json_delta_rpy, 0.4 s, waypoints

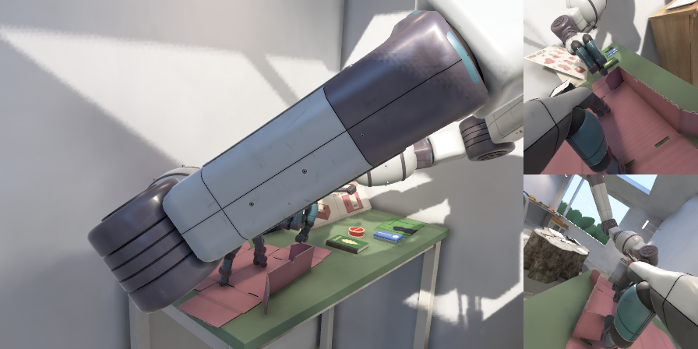R 586 -101 879, -7 43 -90, -15 89 43, 4, tips 24 27 134, 30 52 79, 8 50 80. L 633 26 821, 2 -2 -100, -10 99 -2, 118, tips 22 8 153, 30 -129 154, 6 -130 155. Base. Camera -67 669 1267, 69 -69 -21, -70 -71 3

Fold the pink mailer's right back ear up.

{"right": {"position": {"x": 54.2, "y": -40.2, "z": 8.1}, "rotation": {"roll": -11.8, "pitch": -1.8, "yaw": 0.1}, "thumb": {"thumb_x": 0.2, "thumb_y": 0.3, "thumb_z": 0.0}, "index": {"index_x": -0.1, "index_y": -0.1, "index_z": 0.2}, "middle": {"middle_x": 0.0, "middle_y": 0.1, "middle_z": 0.0}}, "left": {"position": {"x": 0.0, "y": 2.7, "z": -14.9}, "rotation": {"roll": 3.0, "pitch": 1.1, "yaw": 0.3}, "grip": 0.97, "thumb": {"thumb_x": 0.0, "thumb_y": -0.4, "thumb_z": -0.4}, "index": {"index_x": 0.0, "index_y": -0.2, "index_z": -0.1}, "middle": {"middle_x": -2.0, "middle_y": 2.1, "middle_z": 1.4}}, "base": {"forward": -0.1, "left": -0.1, "turn_left": 0.0}}
